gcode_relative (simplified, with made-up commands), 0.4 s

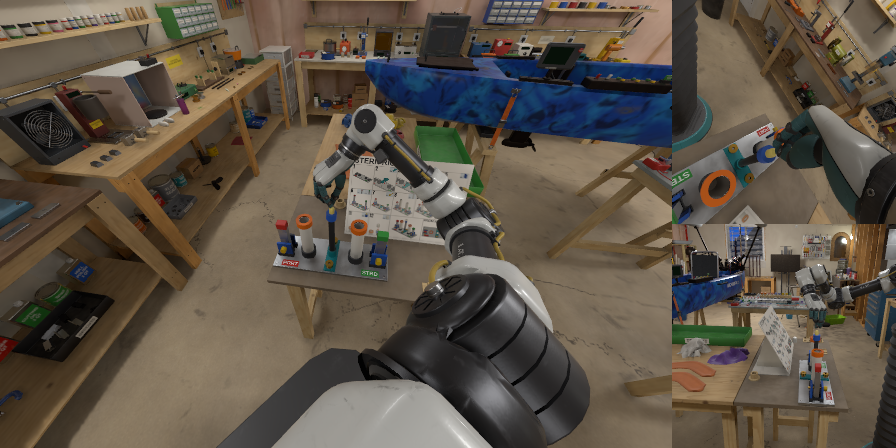R 416 -357 1133, 0 1 -100, 34 94 1, 0, tips 16 43 124, 24 50 125, 6 49 125, -10 40 62, -21 40 56. Base. Head -41 47. Camera 51 -59 1546, 51 -45 -73, -66 -75 0

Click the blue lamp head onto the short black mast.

G91 G1 X-0.9 Y-1.3 Z-6.6
M100 (thumb) 0.3 -3.3 1.1
M100 (index) 1.0 1.5 1.1
M100 (middle) -0.9 1.1 1.1
M100 (ring) 0.1 1.0 -1.5
M100 (little) -0.5 0.8 -1.0
